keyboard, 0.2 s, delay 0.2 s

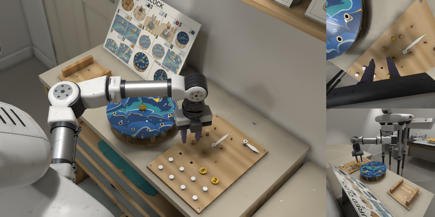R 103 961 808, 0 100 1, 98 0 21, 33. Base. Camera 1020, 1 72 70, 100 -2 0

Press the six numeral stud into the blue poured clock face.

> d12 f8 s29
